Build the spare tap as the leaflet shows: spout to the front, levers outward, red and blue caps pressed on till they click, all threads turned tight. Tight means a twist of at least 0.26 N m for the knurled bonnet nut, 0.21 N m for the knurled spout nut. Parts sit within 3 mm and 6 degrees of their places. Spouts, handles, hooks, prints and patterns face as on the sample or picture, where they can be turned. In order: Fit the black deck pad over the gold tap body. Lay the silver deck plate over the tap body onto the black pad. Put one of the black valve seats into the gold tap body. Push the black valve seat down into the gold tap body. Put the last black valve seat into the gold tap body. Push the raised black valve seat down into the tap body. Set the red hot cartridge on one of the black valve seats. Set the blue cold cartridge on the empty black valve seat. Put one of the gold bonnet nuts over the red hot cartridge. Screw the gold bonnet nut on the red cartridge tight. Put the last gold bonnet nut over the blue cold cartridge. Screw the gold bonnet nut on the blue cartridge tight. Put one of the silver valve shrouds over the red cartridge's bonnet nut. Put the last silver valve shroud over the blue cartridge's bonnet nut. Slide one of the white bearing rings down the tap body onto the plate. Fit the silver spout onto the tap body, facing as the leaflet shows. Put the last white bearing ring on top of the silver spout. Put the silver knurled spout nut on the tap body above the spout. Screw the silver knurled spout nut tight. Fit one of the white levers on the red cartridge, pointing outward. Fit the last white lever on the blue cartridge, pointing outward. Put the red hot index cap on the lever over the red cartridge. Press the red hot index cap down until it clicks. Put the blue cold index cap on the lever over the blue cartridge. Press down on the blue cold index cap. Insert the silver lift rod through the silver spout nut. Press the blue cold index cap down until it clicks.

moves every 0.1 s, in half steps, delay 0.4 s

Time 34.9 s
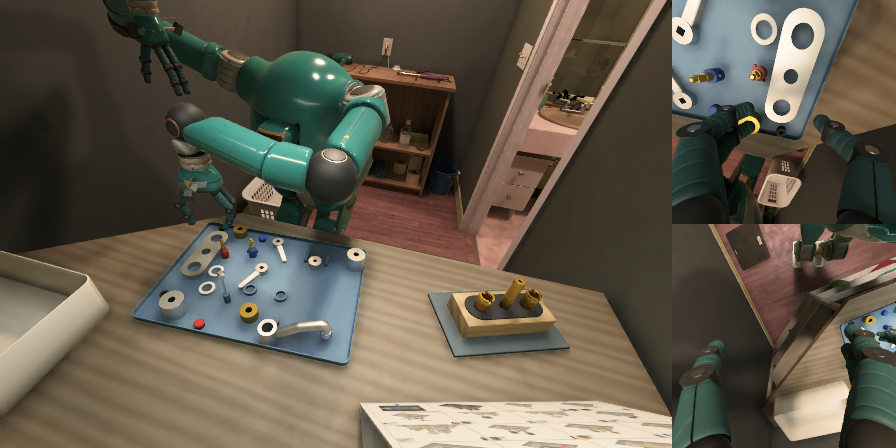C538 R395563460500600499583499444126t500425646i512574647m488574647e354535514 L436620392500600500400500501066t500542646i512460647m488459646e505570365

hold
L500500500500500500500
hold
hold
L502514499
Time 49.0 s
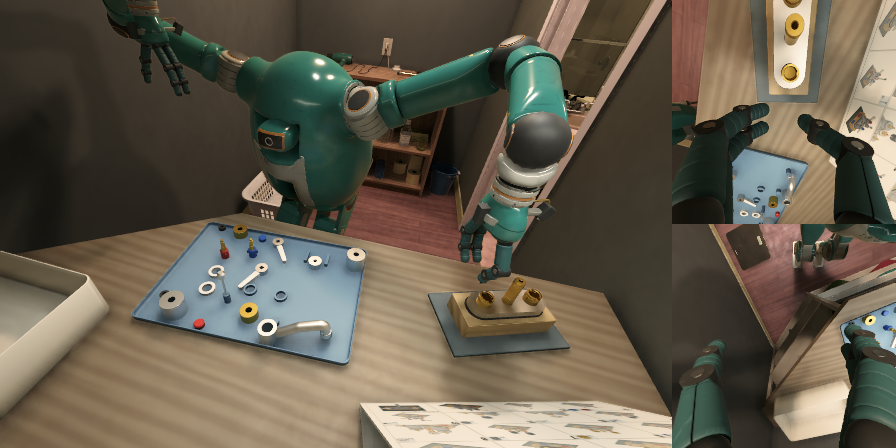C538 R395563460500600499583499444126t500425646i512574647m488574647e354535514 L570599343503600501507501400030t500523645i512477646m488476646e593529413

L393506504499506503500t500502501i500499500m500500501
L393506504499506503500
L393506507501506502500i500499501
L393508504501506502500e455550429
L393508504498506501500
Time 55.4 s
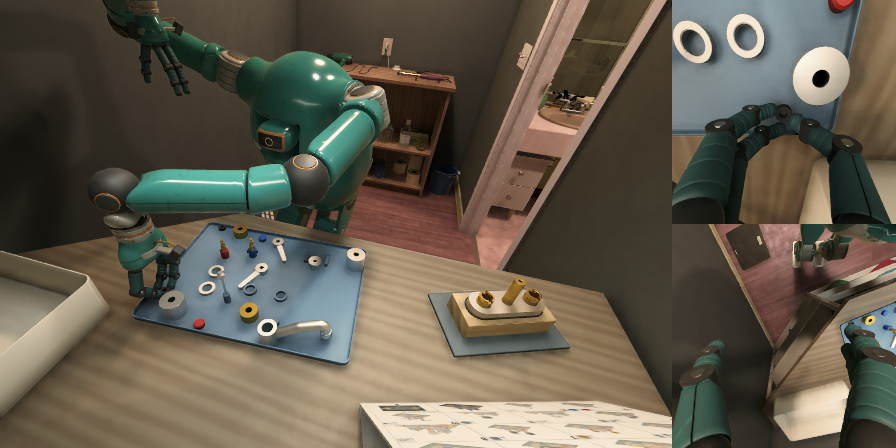C538 R395563460500600499583499444126t500425646i512574647m488574647e354535514 L421632352500600500476500403007t500514645i512485647m488495645e494575369

L500500500
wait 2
L498478501
L498454501
L500428500
L510420501
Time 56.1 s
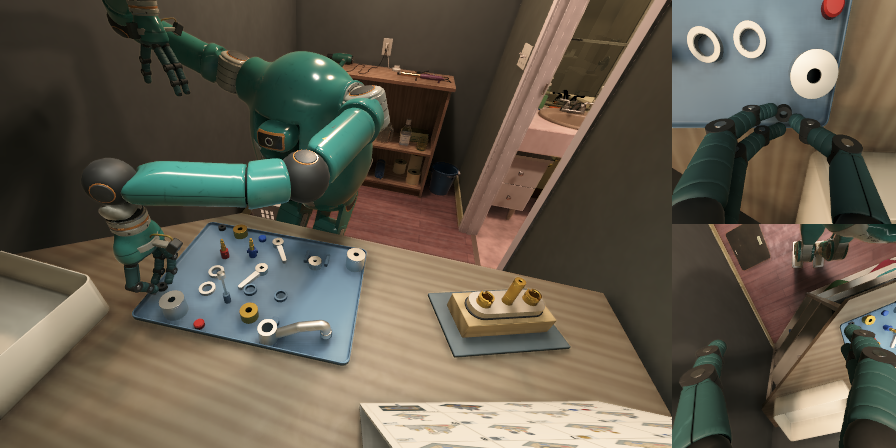C538 R395563460500600499583499444126t500425646i512574647m488574647e354535514 L421628351500600500476500403007t500514645i512485647m488495645e494573369

L539428498500496500500
L574450497500494500500
L599474496502494499500
L608488495502494499500
L609494496
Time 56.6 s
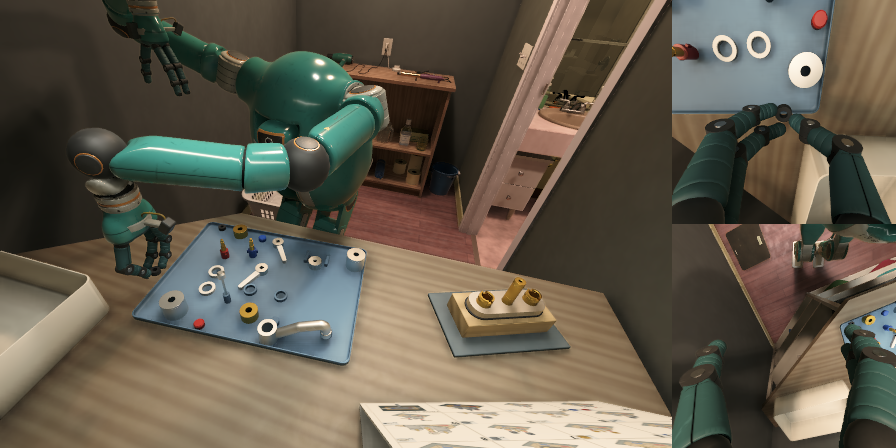C538 R395562460500600499583499444126t500425646i512574647m488574647e354535514 L421614352500600500476500403007t500514645i512485647m488495645e494566368

L609494496502496499500
L609492496502494499500
L608492495502494499500
L608494495502494499500
L609494496502494499500
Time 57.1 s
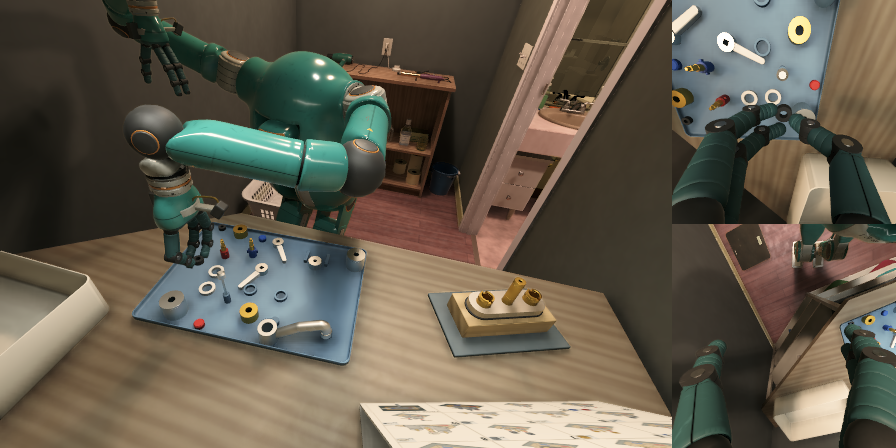C538 R395563459501600499583499444126t500425646i512574647m488574647e354535514 L447607350500600500481500402007t500514645i512485647m488495645e520564362

L609494496502494499500
L609494496502494499500
L608492495502496499500
L608492495500496500500
L609494496500494500500
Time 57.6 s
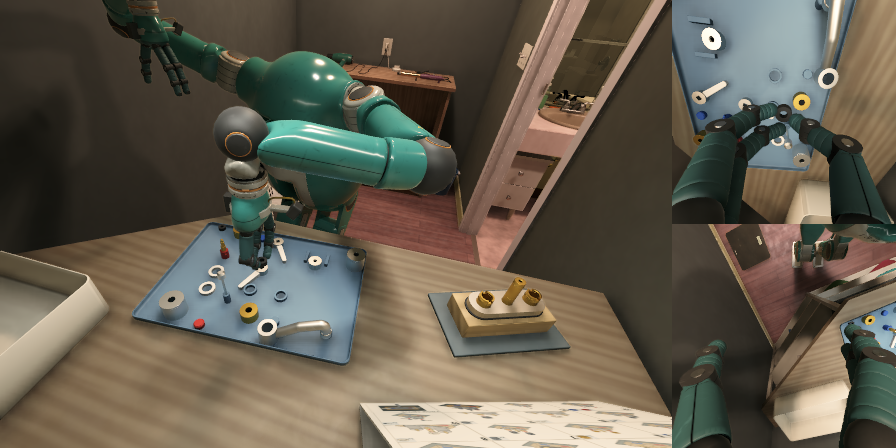C538 R395563459501600499583499444126t500425646i512574647m488574647e354535514 L477605349500600501487501401007t500514645i512485647m488495645e549561364

L609494496502494499500
L611492495502494499500
L609492496502494499500
L609492496
L609494496500496500500i500507497
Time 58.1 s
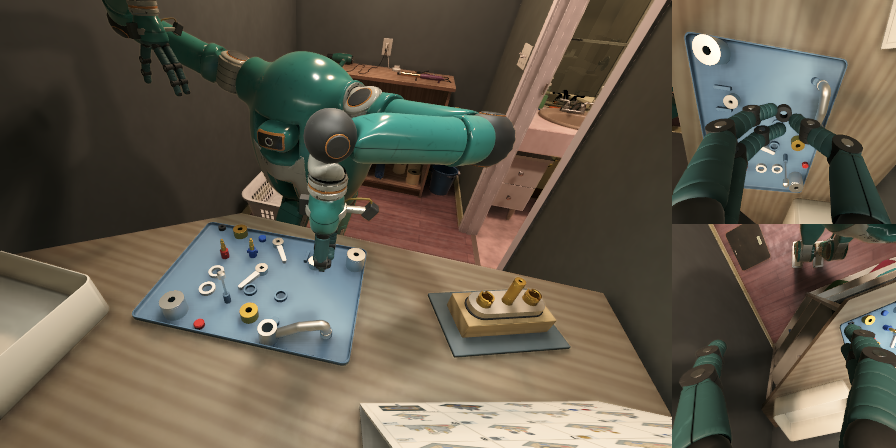C538 R395563459501600499583499444126t500425646i512574647m488574647e354535514 L507603348500600501492501400007t500514645i512485647m488495645e575552378

L611494495499494498500e525454569
L608492495501494497500
L608492495502494499500
L611494495502494499500
L609494496500494500500
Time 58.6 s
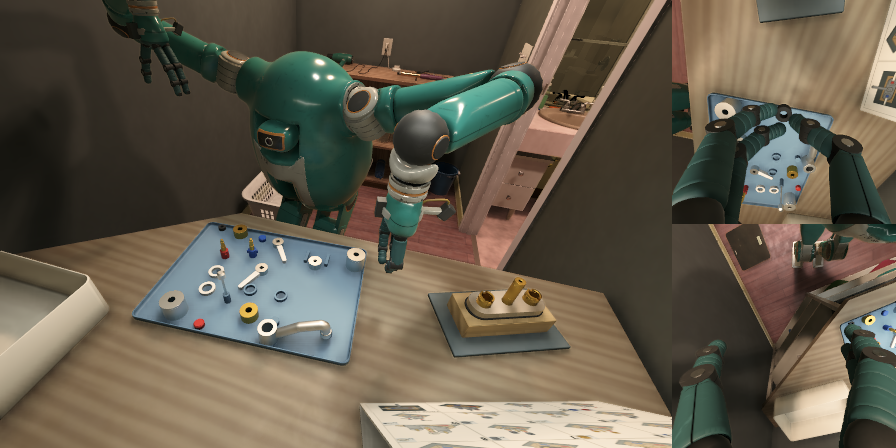C538 R395563460501600499583499444126t500425646i512574647m488574647e354535514 L537601347500600502497502400007t500514645i512485647m488495645e589536400

L609494496499494498500
L609492496501494497500
L609492496502494499500e507502515
L609494496e508506509
L607498496499496498500e506508501
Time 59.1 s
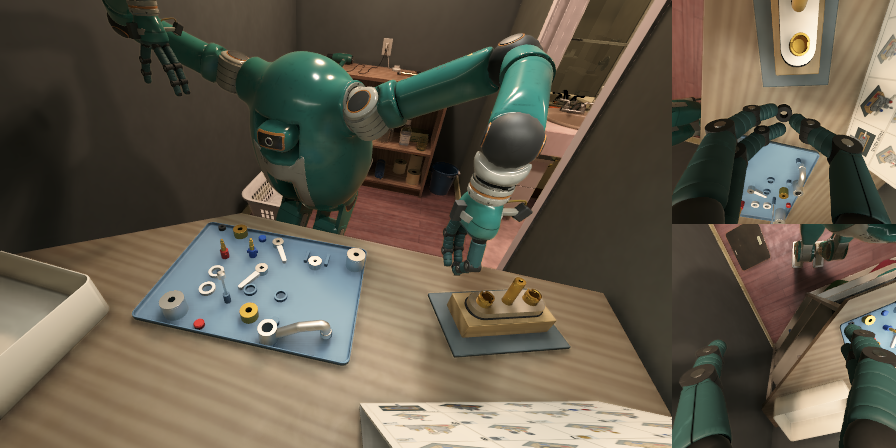C538 R395563460501600499583499444126t500425646i512574647m488574647e354535514 L567599346500600502503502400007t500514645i512485646m488495645e593528414

L598514497501494497500
L582534498502494499500
L548552498
L516562499
L500552500
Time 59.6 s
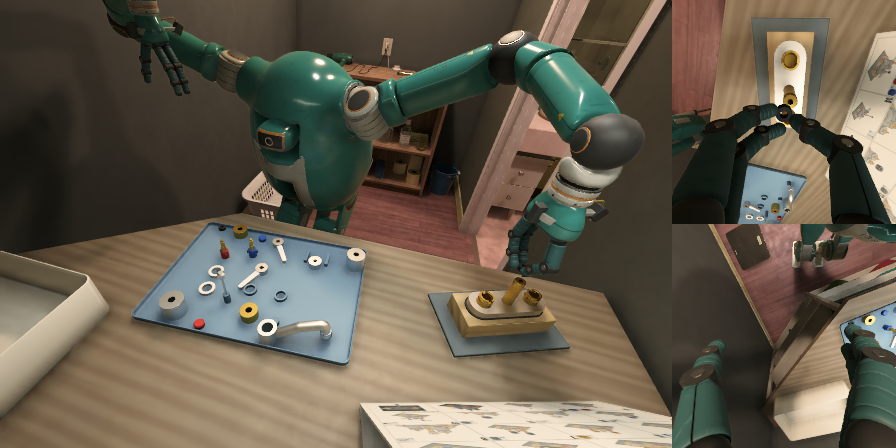C538 R395562460501600499583499444126t500425646i512574647m488574647e354535514 L597598344500600502508502400007t500514645i512485646m488495645e594528417

L497534499
L497518499
L500506500
hold
hold
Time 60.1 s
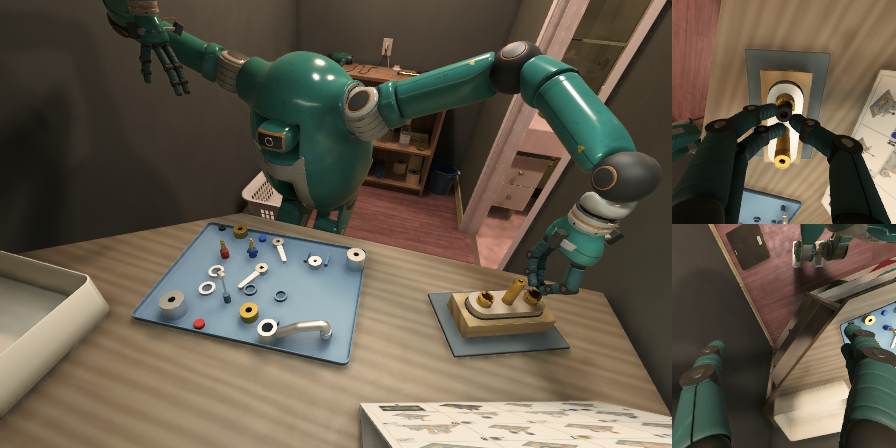C538 R395563459501600499583499444126t500425646i512574647m488574647e354535514 L608611344500600503510503401007t500514645i512485646m488495645e594531413

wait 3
L500502500496500500500
L498506501494500502500
L499504503497500502500
hold
hold
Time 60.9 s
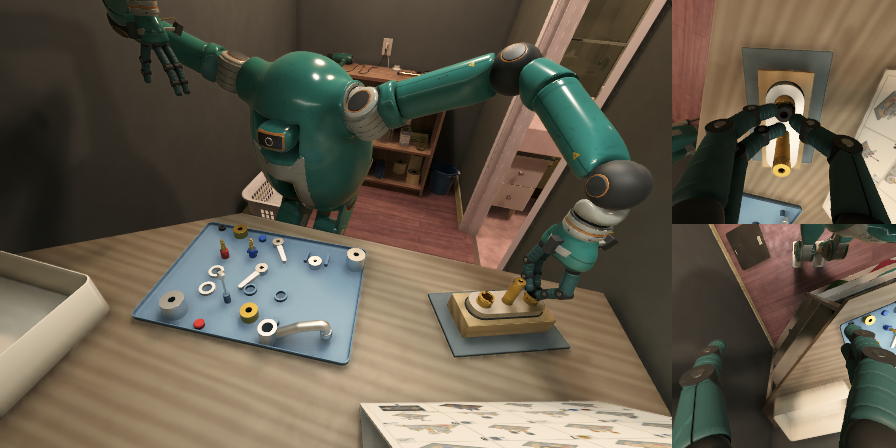C538 R395563460500600499583499444126t500425646i512574647m488574647e354535514 L608613344500600503510503401007t500514645i512485646m488495645e594532413

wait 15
L499500498
hold
hold
hold
hold
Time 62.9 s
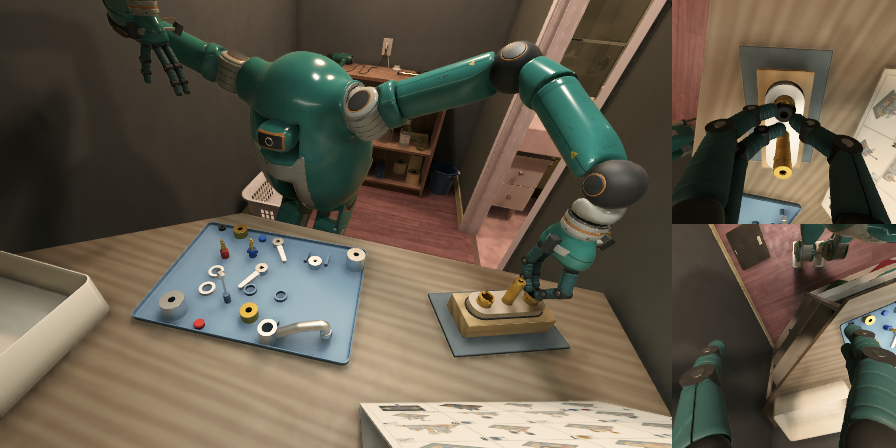C538 R395563460500600499583499444126t500425646i512574647m488574647e354535514 L608614344499600500510500401007t500514645i512485646m488495645e595531414

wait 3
L500502500
hold
Lt500497499i500505498
Lt500499500i500502500
Lt500501500i500499500m500499500
Lt500502500i500498500m500497500
Lt500503499i500497499m500496500
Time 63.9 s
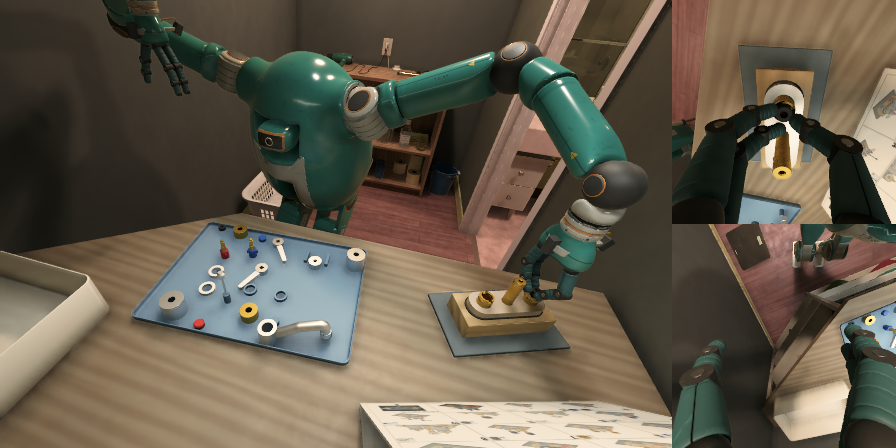C538 R395563460500600499583499444126t500425646i512574647m488574647e354535514 L608614344499600500510500401007t500514645i512485646m488495645e594531414

Lt500503500i500497500m500496500
Lt500502500i500498500m500494501
Li500501500m500492501
Li500501500m500493501
Lm500495501
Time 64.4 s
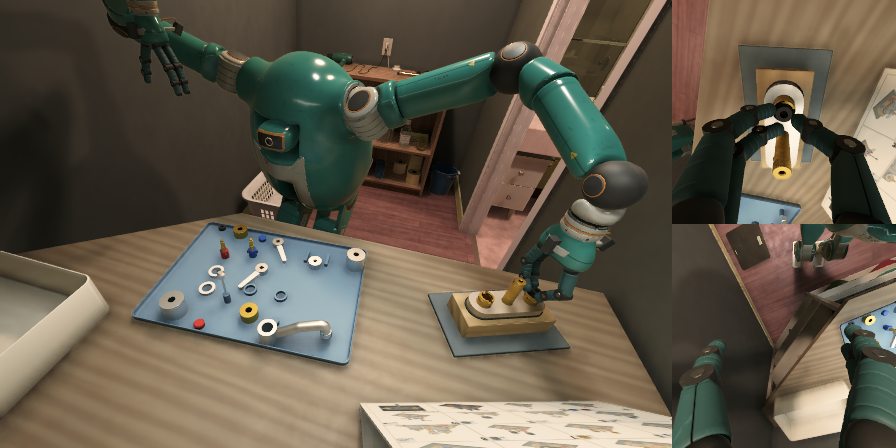C538 R395563460500600499583499444126t500425646i512574647m488574647e354535514 L608614344499600500510500401012t500517645i512483646m488493645e594531414

hold
hold
L501488509t500509500i500491500m500490500
L501480516497500499500t500516500i500485500m500484500
L503482527487500499500t500514500i500486500
L502490532476500496500m500491500
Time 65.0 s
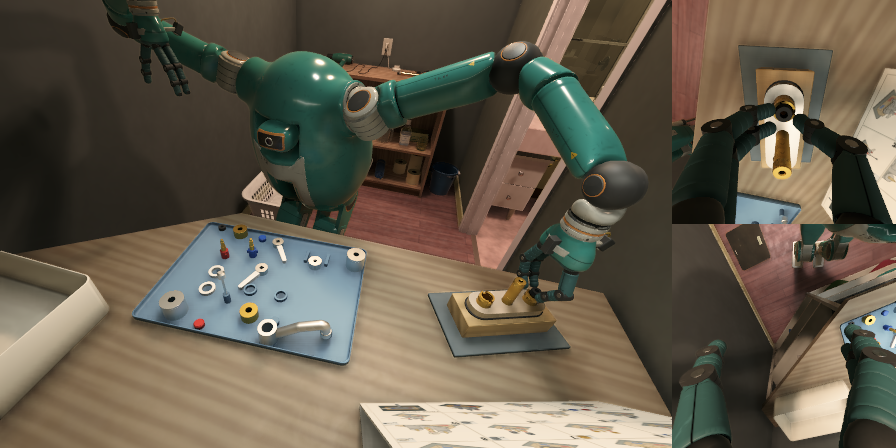C538 R395563460500600499583499444126t500425646i512574647m488574647e354535514 L608614344499600500510500401018t500518645i512482646m488484646e594531414

L500498538469500496500e508474587
L500504533467500497500
L500514522475500497500
L500522507485500498500
L500516500493500500500
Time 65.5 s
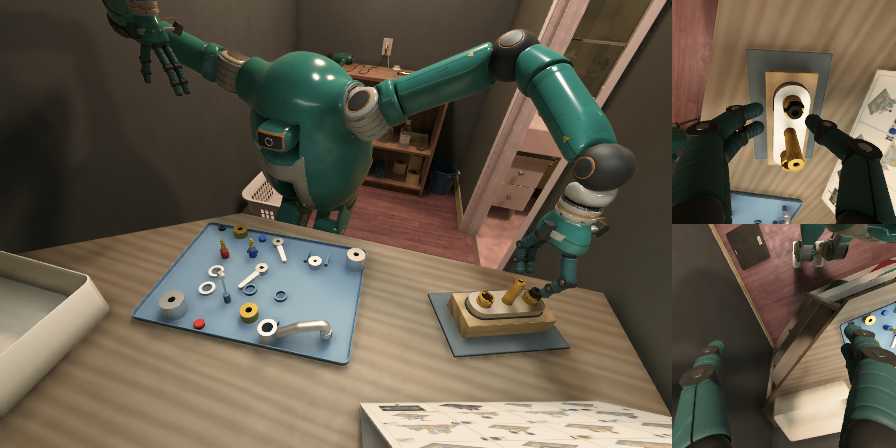C538 R395563459500600499583499444126t500425646i512574647m488574647e354535514 L608611349501600491510491401048t500533645i512468647m488469646e595526424

L500506500497500499500
hold
hold
hold
hold
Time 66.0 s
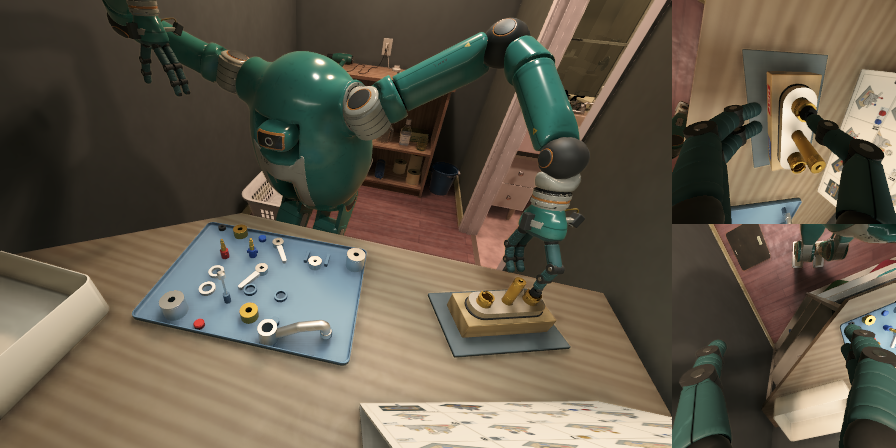C538 R395563459501600499583499444126t500425646i512574647m488574647e354535514 L608614353503596471510471405050t500534645i512467647m488468646e596524436

L500504500
L500508500
L500508500
L500508500
L500510500
L500512500
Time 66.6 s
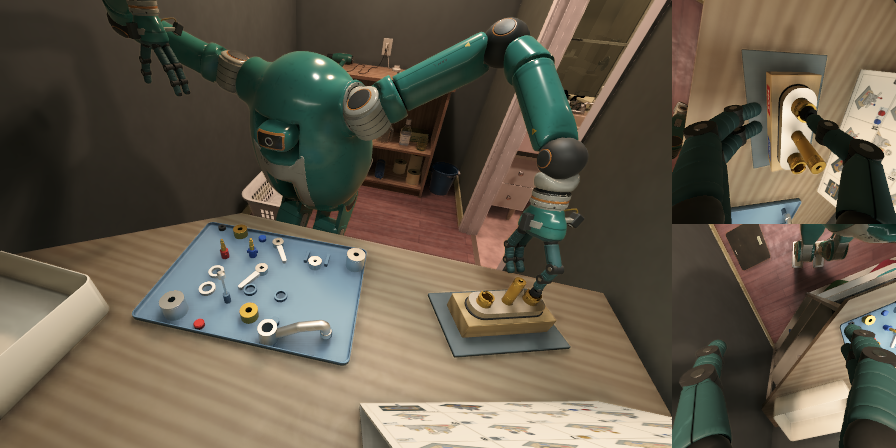C538 R395563459500600499583499444126t500425646i512574647m488574647e354535514 L608614353503596471510471405050t500534645i512467647m488468646e596524436

L500512500
L500512500
Lt500498500
hold
Lt500497500
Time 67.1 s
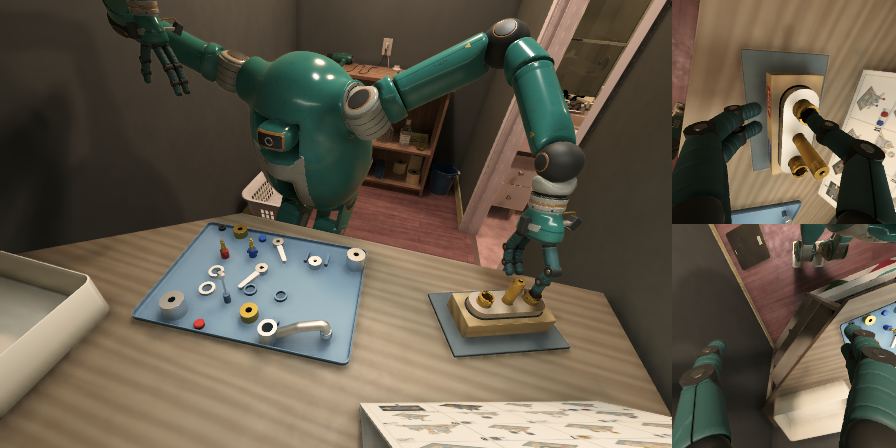C538 R395563460501600499583499444126t500425646i512574647m488574647e354535514 L608616353503595470510470405051t500535645i512467647m488468646e596524435

hold
L499506503
L499512503t500496500
L499516503
L498520501
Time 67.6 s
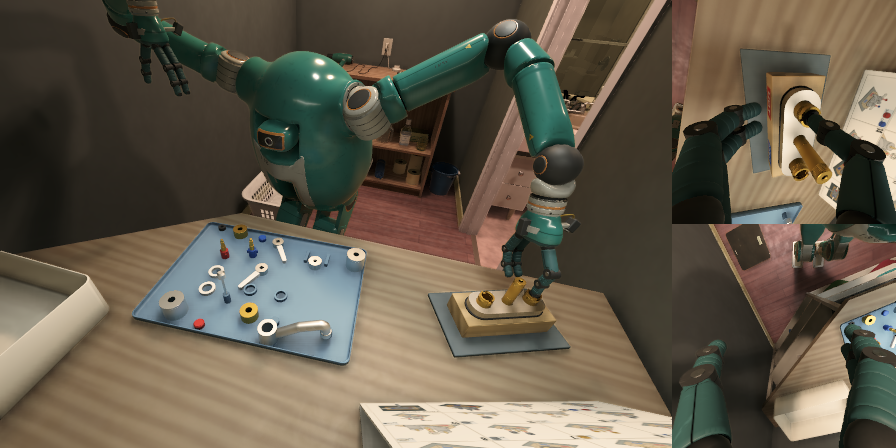C538 R395563460501600499583499444126t500425646i512574647m488574647e354535514 L608617353503595470510470405051t500536645i512467647m488468646e596524435

L500520500
L500520500
L498520501
Lt500497500
L499512503
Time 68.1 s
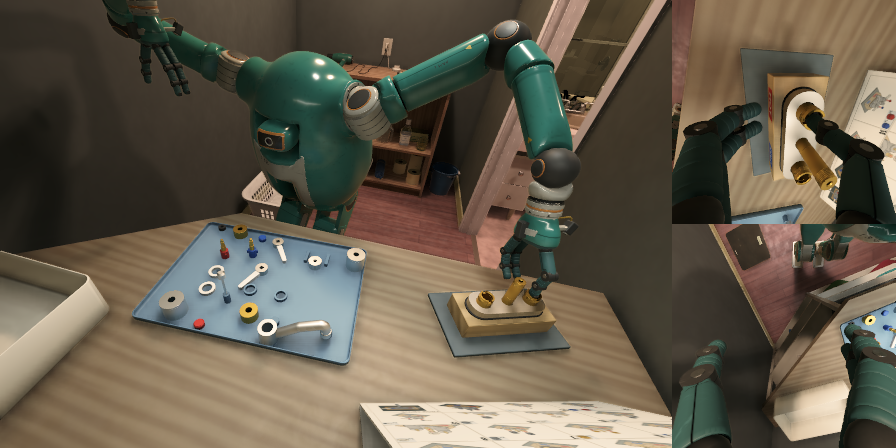C538 R395563460501600499583499444126t500425646i512574647m488574647e354535514 L608619353504595470510470405050t500534646i512467647m488468646e596524434

hold
hold
L498496501
L498482501
L500468500
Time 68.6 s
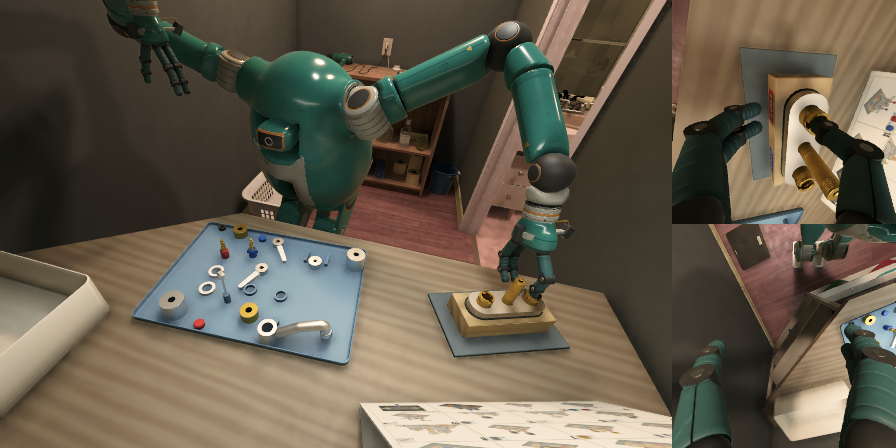C538 R395563460501600499583499444126t500425646i512574647m488574647e354535514 L608621353504595469510469405050t500534645i512467647m488468646e596525433

L501462502503500501500
L500470500511500502500t500499500
L501482497521500503500t500502500
L501488494525500503500
L501488494527500502500e501514461
L501486497527500502500
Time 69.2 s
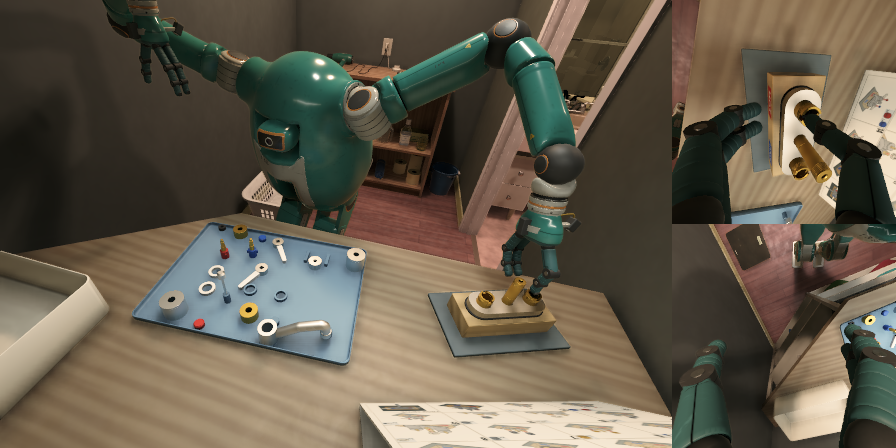C538 R395562460500600499583499444126t500425646i512574647m488574647e354535514 L608615353503596471510471405047t500532646i512467647m488468646e596523435

L499486498524500504500
L499492498515500502500
hold
hold
hold
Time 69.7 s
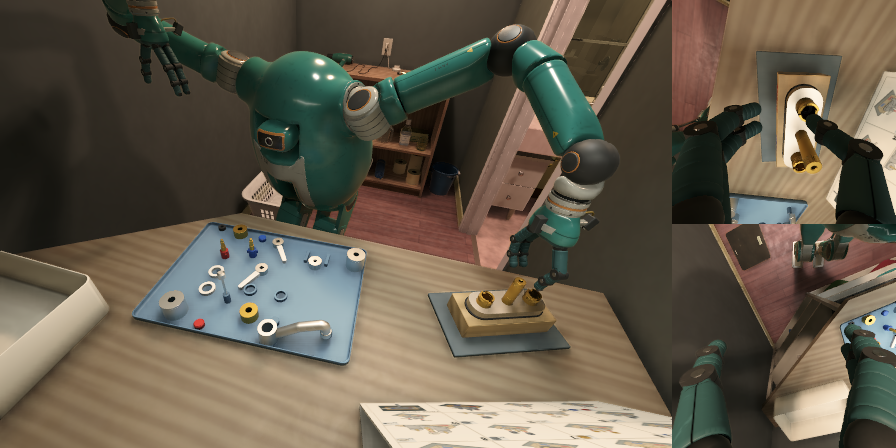C538 R395563459500600499583499444126t500425646i512574647m488574647e354535514 L608611353501600494511494401049t500533646i512467647m488467646e596526426

hold
hold
L503502501
hold
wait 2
L500476500
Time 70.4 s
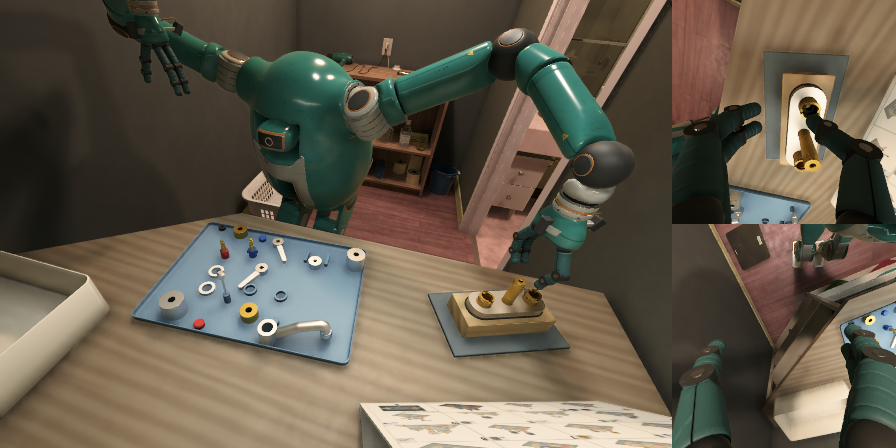C538 R395563460500600499583499444126t500425646i512574647m488574647e354535514 L608610353500600500510500401049t500533646i512467647m488468646e595527422

L497452499t500496500i500504500m500504500
L484436505500506500500t500489500i500512500m500512500
L466434510500512500500t500496499i500503500m500502500
L434462516500520500500t500498500i500502500m500502500
L404494521500524500500t500498500i500502500m500502500e497488525
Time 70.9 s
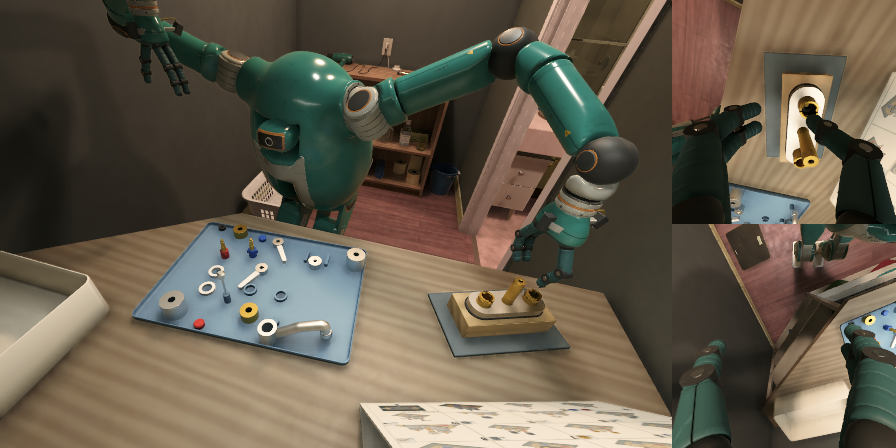C538 R395563459500600499583499444126t500425646i512574647m488574647e354535514 L608607353500600500510500401049t500533646i512467647m488468646e595526423

L391512522500526500500t500494499i500505499m500505499e499492520
L391514522500526500500t500497500i500503500m500503500e497494509
L392514524501526502500t500498500e497496502
L390514525501526502500t500494498i500505499m500505499e498500494
L391514522501528502500t500499500i500501500m500501500
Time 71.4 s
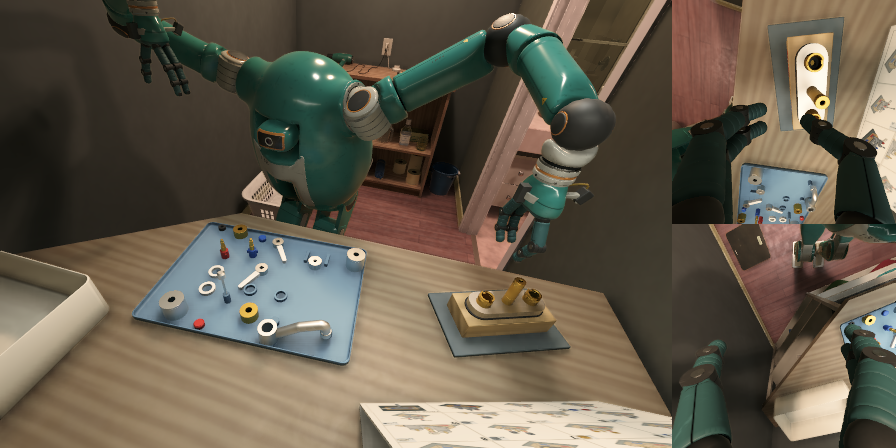C538 R395563460500600499583499444126t500425646i512574647m488574647e354535514 L592597357500600500494500400035t500526645i512474647m488474646e594522430

L391514522501528502500t500495499i500504499m500504499
L392514524501526502500t500502502i500500501m500500501
L392514524500526500500t500498500i500502500m500502500
L389512524500526500500t500502501i500500501m500500501e499526439
L389512524501526502500e497538426
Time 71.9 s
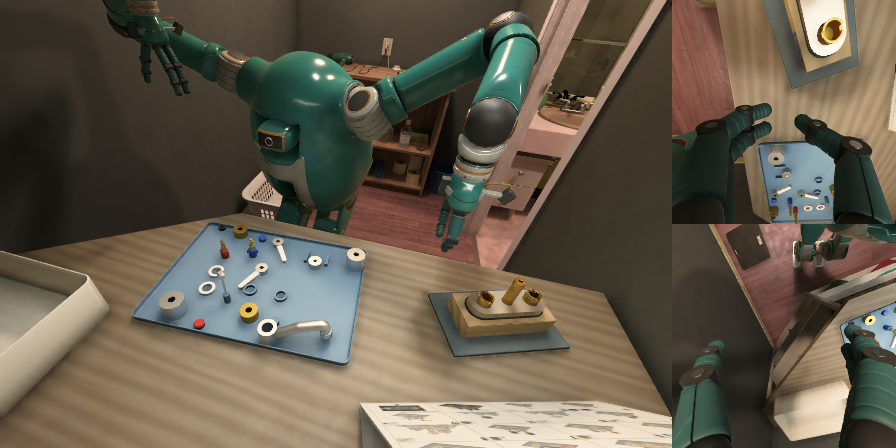C538 R395562460500600499583499444126t500425646i512574647m488574647e354535514 L562601364500600500469500405025t500521644i512479646m488479646e593521429

L391514522499526503500e490546414
L392514524499526503500
L391514527501526502500t500501500
L392514529501526502500
L392514531501526502500
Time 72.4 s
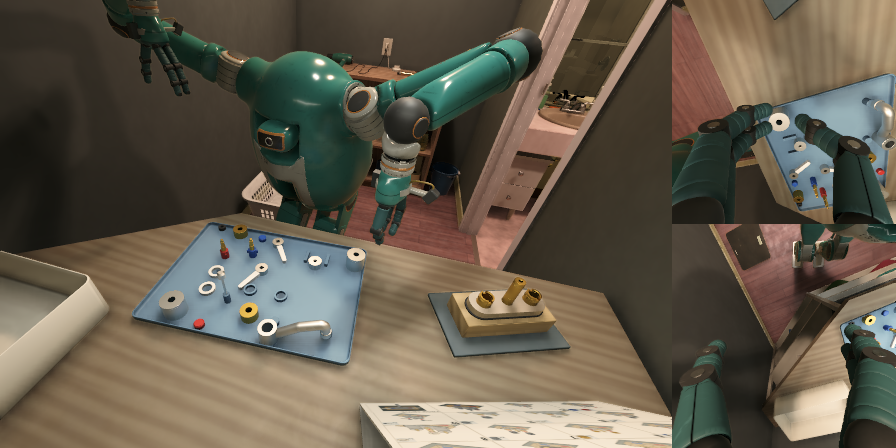C538 R395563460500600499583499444126t500425646i512574647m488574647e354535514 L532604370501600500447500415025t500521645i512479647m488479647e592526414

L392514536500526500500e404596388
L394514542500528500500e386582404
L396514545500528500500e377568422
L397514547501526502500
L398514549501526502500
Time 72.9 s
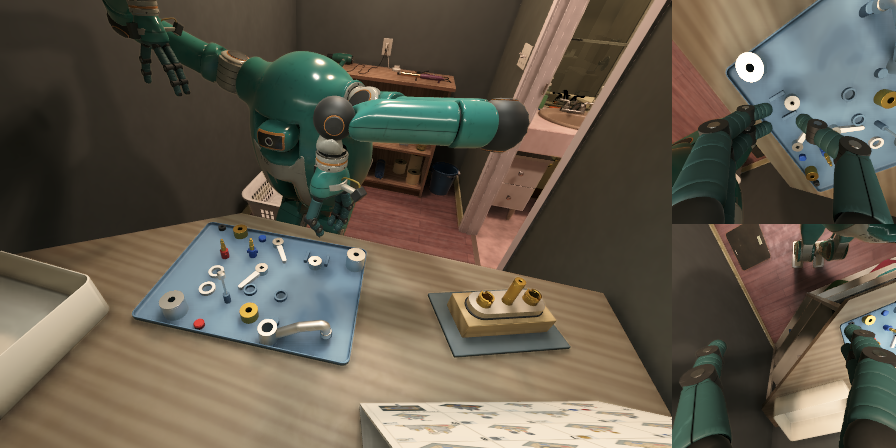C538 R395563459500600499583499444126t500425646i512574647m488574647e354535514 L503608378500600500427500431026t500522645i512479647m488479647e580549383

L398514549500526500500
L396514550500528500500e372506482
L398514549501528502500e378494495
L400512548501526502500e382504505
L400514548501526502500
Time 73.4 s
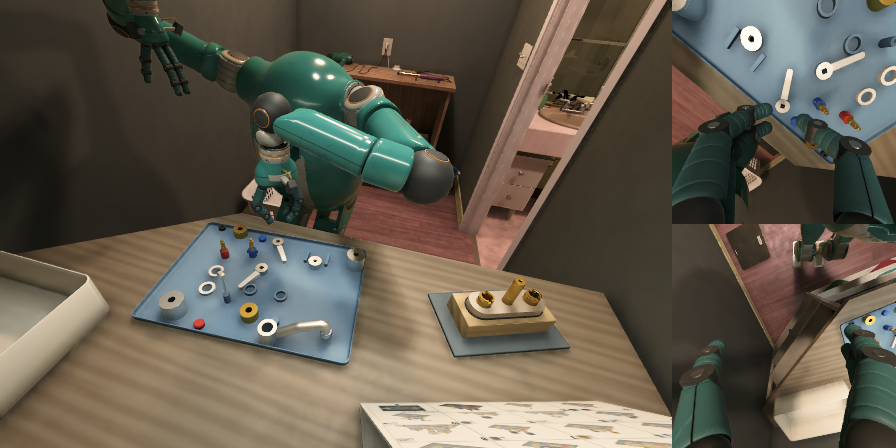C538 R395563459500600499583499444126t500425646i512574647m488574647e354535514 L475612391500600500412500452026t500522645i512479647m488479647e546567364

L402514546501526502500
L416524540500524500500
L438534530498520501500
L466540517499514503500
L487538506501508502500
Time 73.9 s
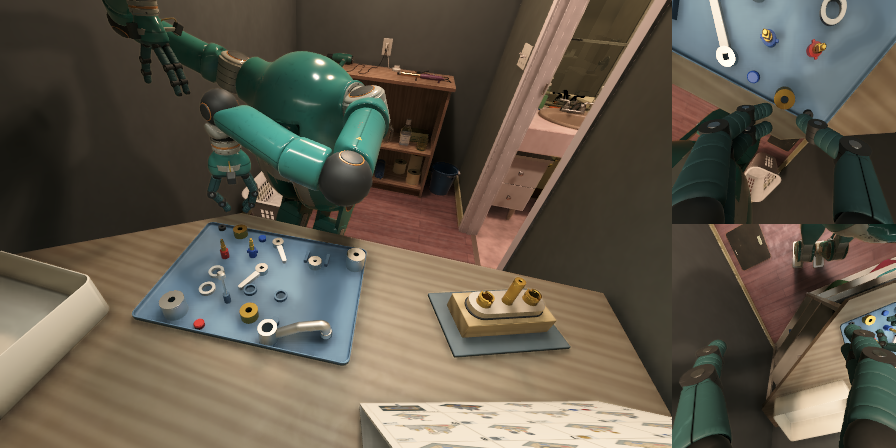C538 R395563459500600499583499444126t500425646i512574647m488574647e354535514 L447615404500600500403500476026t500522645i512479647m488479647e512569363

L500524500
hold
L500500500
hold
hold
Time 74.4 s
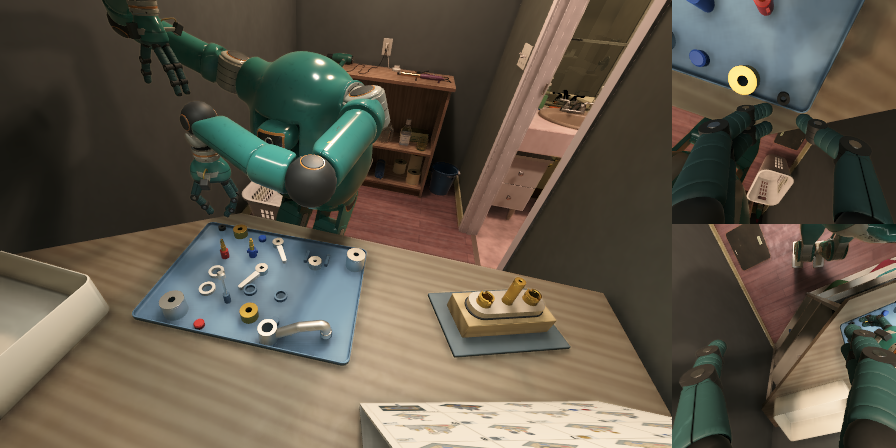C538 R395563459500600499583499444126t500425646i512574647m488574647e354535514 L436624410501600500401501489026t500522645i512479647m488479647e497575368

hold
L502516499
L503532498
L505540497
L502538496
L502534499
L500524500
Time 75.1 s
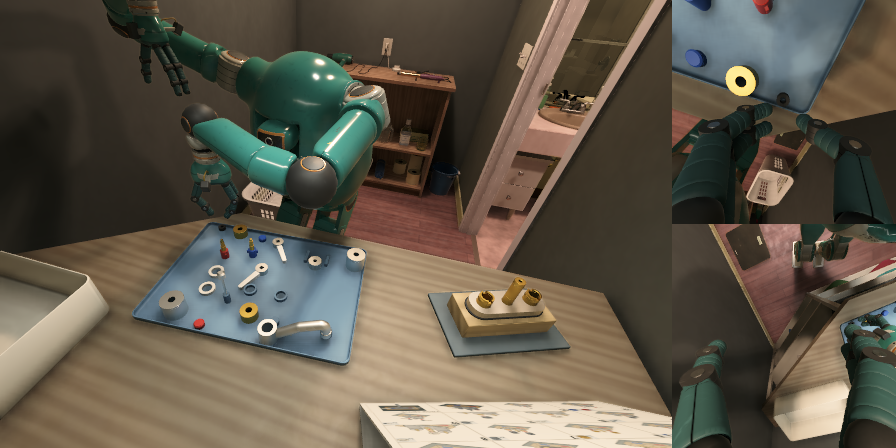C538 R395563460500600499583499444126t500425646i512574647m488574647e354535514 L436626409500600500401500489026t500522645i512479647m488479647e498576368

hold
Li500499500
hold
hold
L500502500
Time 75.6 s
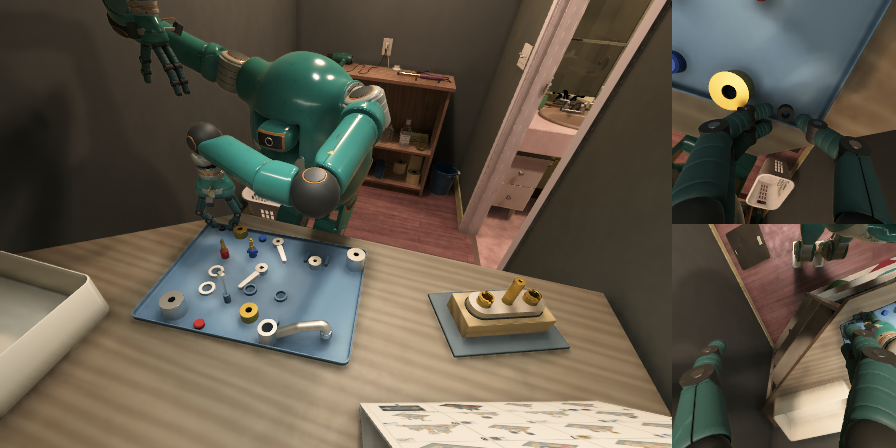C538 R395562459500600499583499444126t500425646i512574647m488574647e354535514 L436635409500600500401500489025t500522645i512480647m488479647e499581368

L501500502t500497501i500503501m500505500
Lt500496501i500504501
Lt500495500i500505500m500506500
Lt500493500i500506500m500506500
Lt500493499i500507499m500506500
L500502500i500506500m500506500
Lt500497499i500501500m500506500
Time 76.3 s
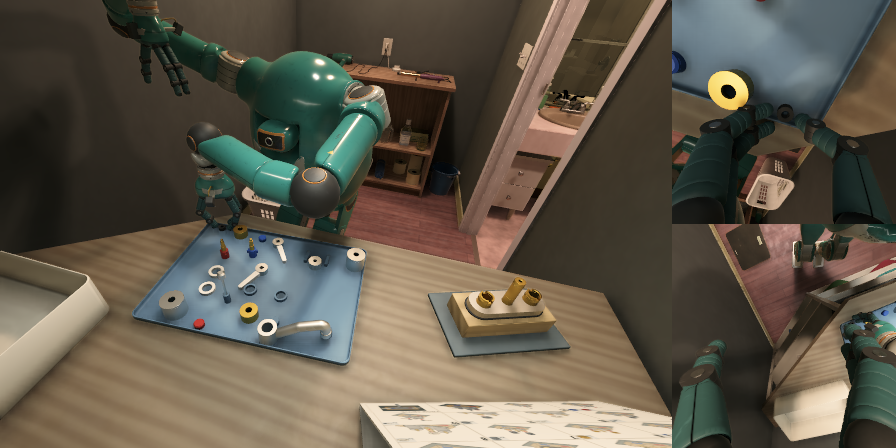C538 R395563459500600499583499444126t500425646i512574647m488574647e354535514 L436634409500600500401500489021t500520646i512480647m488483647e499581368

L503502501m500506500
Lt500496499i500503499m500501499
Lt500493497i500505498m500502498
Lt500491497i500507498m500502498
L503496501i500506498
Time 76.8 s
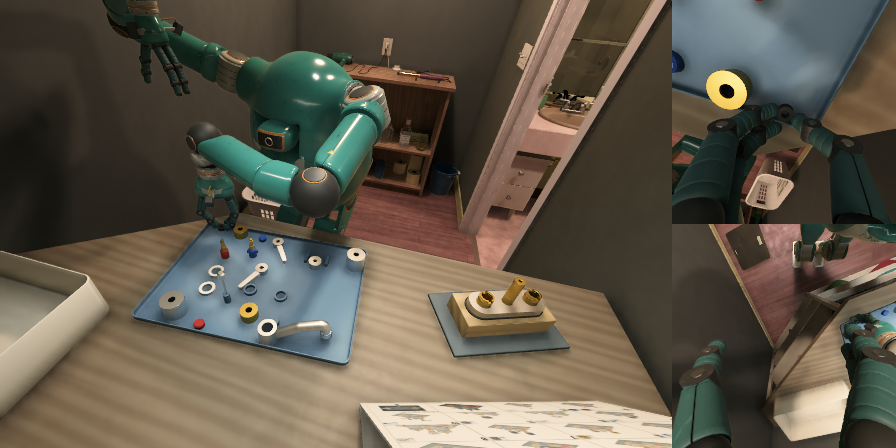C538 R395563460501600499583499444126t500425646i512574647m488574647e354535514 L436634409500600500401500489011t500517646i512486647m488491647e499581368

L500490500
L500480500t500494498i500507498
L500474500
L500474500t500497499i500507498
L500480500m500499500
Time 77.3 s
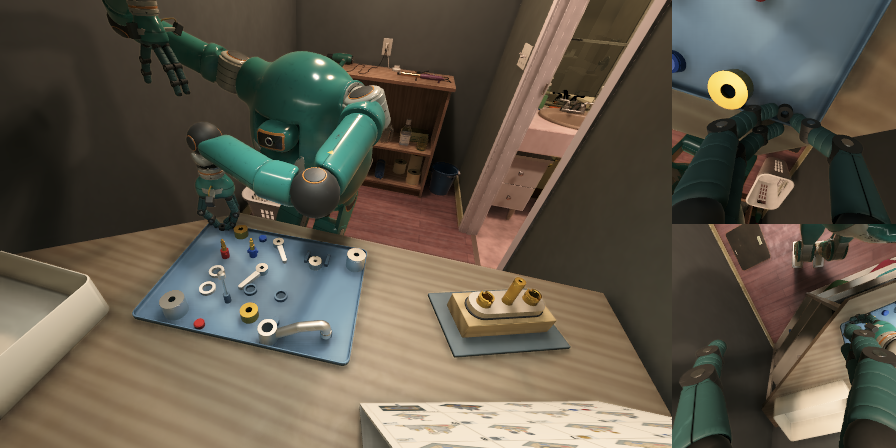C538 R395563459501600499583499444126t500425646i512574647m488574647e354535514 L436634409500600500401500489008t500515646i512486647m488493646e499581368

L500490500
Lt500497499
hold
hold
hold
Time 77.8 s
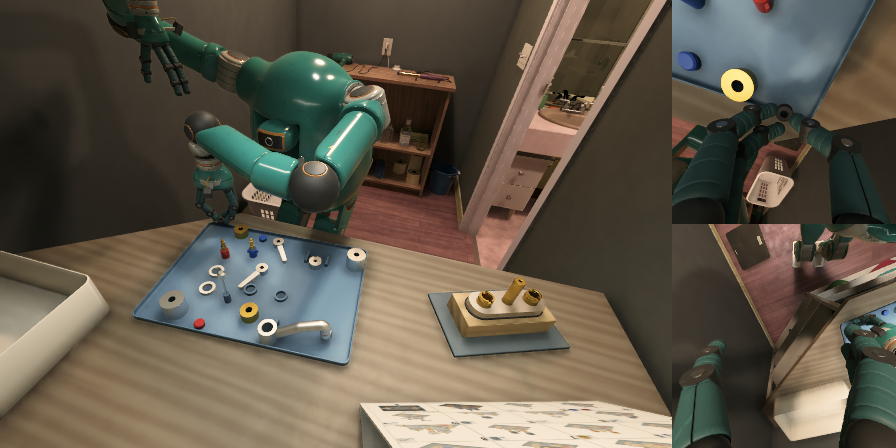C538 R395563460500600499583499444126t500425646i512574647m488574647e354535514 L436628409500600500401500489008t500515646i512485648m488494645e499577367

hold
L500478500
L506456498500496500500
L527448487500488500500
L555454474500480500500
L579466464500474500500
